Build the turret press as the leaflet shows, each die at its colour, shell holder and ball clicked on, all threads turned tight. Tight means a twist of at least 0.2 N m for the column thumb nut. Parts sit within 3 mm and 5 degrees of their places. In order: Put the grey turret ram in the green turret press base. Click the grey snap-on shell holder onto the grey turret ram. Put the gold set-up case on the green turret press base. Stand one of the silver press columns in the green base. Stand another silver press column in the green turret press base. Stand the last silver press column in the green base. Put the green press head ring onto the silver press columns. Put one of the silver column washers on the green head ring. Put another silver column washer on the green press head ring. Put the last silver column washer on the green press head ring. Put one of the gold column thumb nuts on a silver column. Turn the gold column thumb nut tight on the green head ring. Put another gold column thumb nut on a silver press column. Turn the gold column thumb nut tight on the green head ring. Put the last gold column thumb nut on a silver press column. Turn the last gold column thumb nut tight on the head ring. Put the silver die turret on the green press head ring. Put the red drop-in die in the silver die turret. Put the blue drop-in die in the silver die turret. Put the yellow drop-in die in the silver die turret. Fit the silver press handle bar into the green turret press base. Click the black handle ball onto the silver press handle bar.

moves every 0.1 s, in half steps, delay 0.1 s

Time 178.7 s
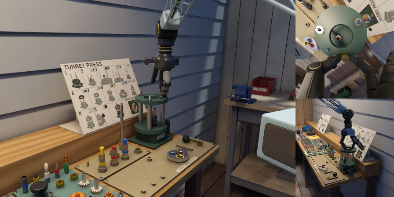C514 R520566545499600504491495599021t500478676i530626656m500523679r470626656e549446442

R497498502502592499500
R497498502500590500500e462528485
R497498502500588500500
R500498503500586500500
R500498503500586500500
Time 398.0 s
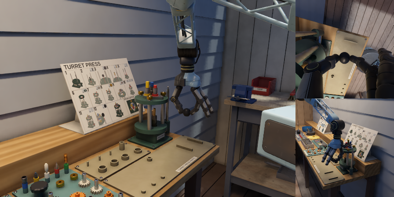C514 R546582532504600498591496459028t500472675i530605672m500524677r470601674e529457433

R464408546500478500500r500498501
R462414553500474500500i500497501
R456420559498470501500e522504526
R454428563498468501500i500497501r500498500
R453442561500466500500i500496502
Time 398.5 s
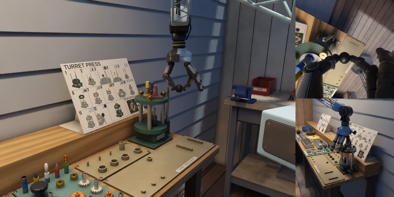C514 R537557544505600499598495481028t500472675i530599674m500524677r470599675e534452435

R458456558500468500500i500496502r500498501
R464478546501476502500r500498501
R476498535500484503500
R487510517500492503500
R496512505
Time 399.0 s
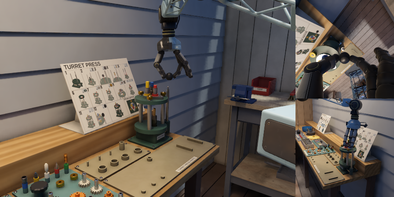C514 R527548558505600500600495505028t500472675i530595676m500524677r470596676e541460446

R499510498
R502508499
hold
R500502500
hold
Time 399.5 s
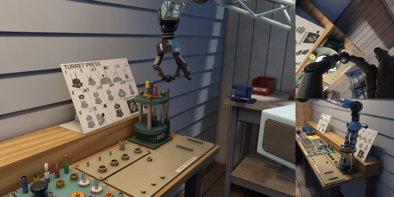C514 R527550559504600500600496506028t500472675i530595676m500524677r470595676e541461446

hold
hold
hold
hold
R502510499
R503520500503498500500
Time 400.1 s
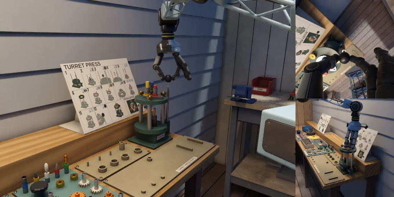C514 R526551559504600500600496506028t500472675i530595676m500524677r470595676e541461446

R501530502
R500532500
R500530500
R500522500
R500514497
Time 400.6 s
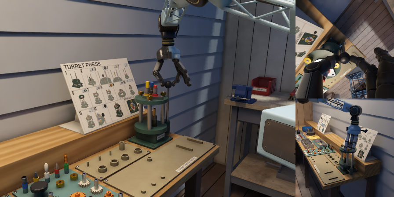C514 R527558559504600501600496507028t500472675i530595676m500524677r470595676e540463447

R502512499
R500514500e494512499
R500518500
R500522500
R502526499
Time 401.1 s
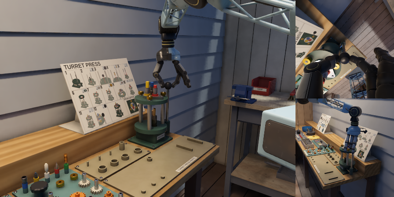C514 R526560559504600502600496507028t500472675i530595676m500524677r470595676e539465446

hold
R500522500
R500516500
R503508500
R503502500
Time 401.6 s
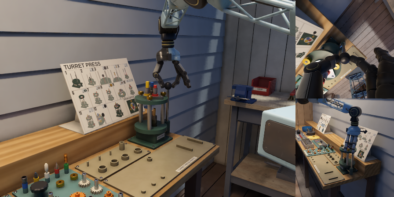C514 R526560559504600502600496507028t500473675i530595676m500524677r470595676e539465446

R500496500
R500488500
R500480500t500520493i500499500m500470487r500499500
R502476499t500521492m500468486
R502478499t500522492m500467485
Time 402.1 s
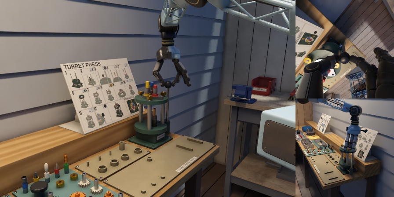C514 R526557559504600501600496507029t500472675i530594677m500524677r470594676e539464446

R500486500
R500490500
hold
hold
hold
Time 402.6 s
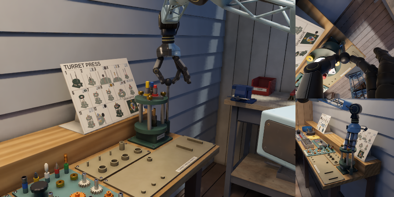C514 R526555559504600501600496507028t500472675i530594676m500524677r470594676e540462446

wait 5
R502508499
R502516499
R500520500
R500518500
R500512500
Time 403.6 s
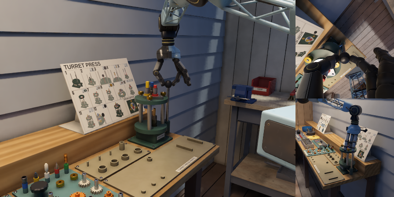C514 R527557559504600501600496507028t500472675i530594676m500524677r470594676e540463446

R500508500
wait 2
Rt500511496m500482494
Rt500501500m500499500
R502502499t500499500m500501500
hold
R500502500t500499500
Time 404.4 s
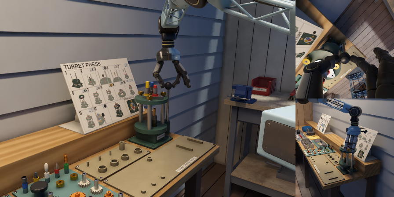C514 R527560559504600501600496507032t500471675i530594676m500526678r470594676e540464446

R500500500t500499500m500500499
R500488500t500495500i500502499m500504500r500502499
R500472500t500490500i500515492m500511500r500515492
R500454500t500487500i500517491m500514500r500520489
R502442499i500517490m500511500
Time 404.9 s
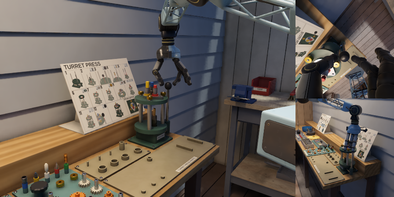C514 R527556559504600501600496507044t500465676i530601673m500533678r470601673e540463446

R502436499t500494500i500515489r500514490e502480493
R500436500i500513490r500512491e505482496
R498446501r500510492
R500460500
R503476500i500504497r500503498
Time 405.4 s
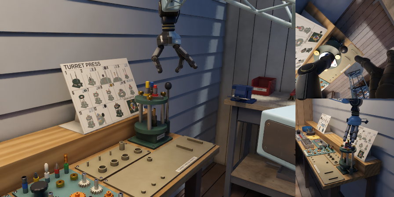C514 R527540559504600502600496507060t500457675i530622659m500541678r470623659e542457445

R500486500
hold
hold
hold
hold
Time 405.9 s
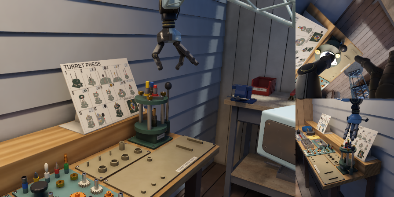C514 R527538559504600501600496507060t500457675i530625657m500541678r470625657e542456444

hold
hold
hold
hold
hold
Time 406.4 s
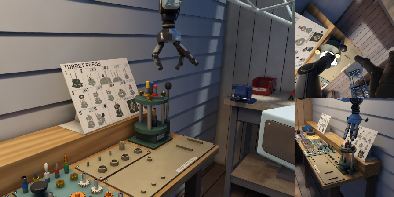C514 R527538559504600501600496507060t500457675i530625657m500541678r470625657e542456444

done
